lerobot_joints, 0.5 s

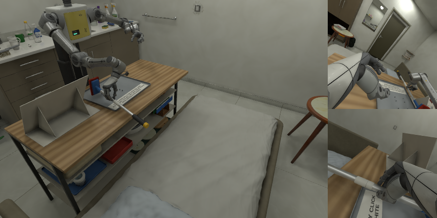R joints 50 10 7 54 140 100 -83, 767 -343 896, 16 -17 -97, -19 -97 14, 15, tips 16 34 134, 26 64 135, 7 66 136, -12 47 60. L joints 4 69 -20 132 49 -19 94, 552 238 1120, 15 -93 -34, -99 -16 0, 52, tips 13 -17 134, 25 -85 135, 6 -84 135, -11 -43 71. Torso joints 811. Base. Camera 1672 -1156 1630, -41 70 -58, 86 51 0
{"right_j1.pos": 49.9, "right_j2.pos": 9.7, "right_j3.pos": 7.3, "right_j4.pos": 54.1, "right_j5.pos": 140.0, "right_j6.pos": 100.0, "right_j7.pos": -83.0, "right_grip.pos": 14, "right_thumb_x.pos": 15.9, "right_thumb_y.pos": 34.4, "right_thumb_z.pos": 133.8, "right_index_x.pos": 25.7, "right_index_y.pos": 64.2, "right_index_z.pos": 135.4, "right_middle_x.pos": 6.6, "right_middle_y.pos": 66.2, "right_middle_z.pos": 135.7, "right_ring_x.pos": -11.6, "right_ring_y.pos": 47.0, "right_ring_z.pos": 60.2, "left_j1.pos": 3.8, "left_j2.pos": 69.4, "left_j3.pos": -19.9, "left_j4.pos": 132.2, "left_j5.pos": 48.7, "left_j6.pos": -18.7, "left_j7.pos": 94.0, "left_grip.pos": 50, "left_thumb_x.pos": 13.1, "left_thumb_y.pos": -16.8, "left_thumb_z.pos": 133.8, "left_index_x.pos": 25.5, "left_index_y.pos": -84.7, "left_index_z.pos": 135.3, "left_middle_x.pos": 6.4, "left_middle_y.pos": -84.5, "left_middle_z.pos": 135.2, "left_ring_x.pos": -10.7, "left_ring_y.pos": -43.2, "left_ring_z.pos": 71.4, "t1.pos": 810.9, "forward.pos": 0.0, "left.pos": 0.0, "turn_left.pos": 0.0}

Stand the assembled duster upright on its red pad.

{"right_j1.pos": 50.0, "right_j2.pos": 9.7, "right_j3.pos": 7.3, "right_j4.pos": 54.2, "right_j5.pos": 139.9, "right_j6.pos": 100.3, "right_j7.pos": -83.2, "right_grip.pos": 0, "right_thumb_x.pos": 16.9, "right_thumb_y.pos": 54.8, "right_thumb_z.pos": 126.8, "right_index_x.pos": 24.0, "right_index_y.pos": 55.7, "right_index_z.pos": 132.3, "right_middle_x.pos": 6.0, "right_middle_y.pos": 55.9, "right_middle_z.pos": 130.7, "right_ring_x.pos": -11.6, "right_ring_y.pos": 47.1, "right_ring_z.pos": 60.3, "left_j1.pos": 3.7, "left_j2.pos": 69.4, "left_j3.pos": -19.9, "left_j4.pos": 132.3, "left_j5.pos": 48.6, "left_j6.pos": -18.7, "left_j7.pos": 94.0, "left_grip.pos": 50, "left_thumb_x.pos": 12.8, "left_thumb_y.pos": -16.8, "left_thumb_z.pos": 133.8, "left_index_x.pos": 25.5, "left_index_y.pos": -84.7, "left_index_z.pos": 135.3, "left_middle_x.pos": 6.4, "left_middle_y.pos": -84.8, "left_middle_z.pos": 135.0, "left_ring_x.pos": -10.6, "left_ring_y.pos": -43.2, "left_ring_z.pos": 71.5, "t1.pos": 811.0, "forward.pos": 0.0, "left.pos": 0.0, "turn_left.pos": 0.0}
